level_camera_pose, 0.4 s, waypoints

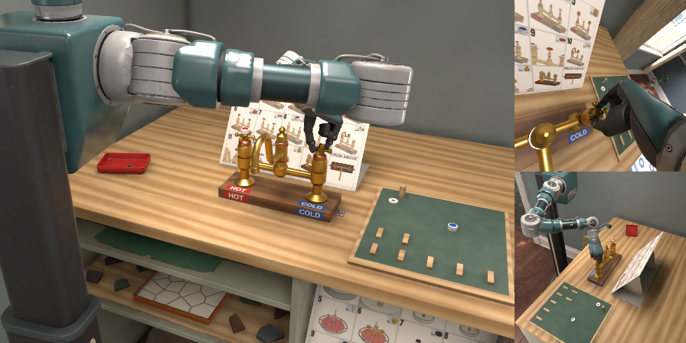R 161 476 1097, -1 100 0, 93 1 38, 10, tips 14 30 125, 15 65 125, 6 45 63, -10 43 56, -22 42 51. Base. Camera 1512, 1 45 89, 100 -2 0
R540619524499600500593501538010t500500500i500500500m500500500r500500500l500500500 B500500500

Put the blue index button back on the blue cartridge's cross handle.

R540619524500600500593500537016t500495500i500503500m500500506r500500504l500499503
